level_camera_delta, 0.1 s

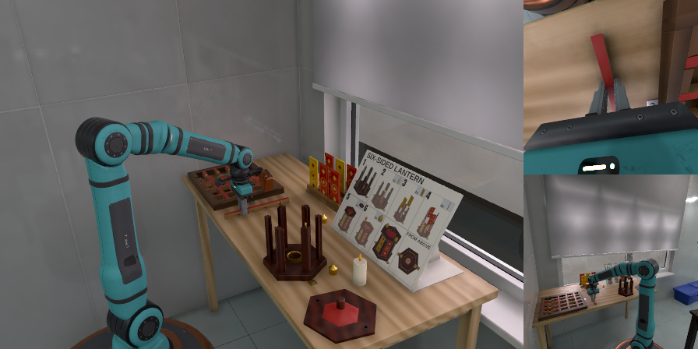R -124 818 1550, 0 100 0, -41 0 91, 13. Base. Camera 833, -3 40 92, 100 6 0

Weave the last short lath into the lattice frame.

R500494500500500500487 B500500500
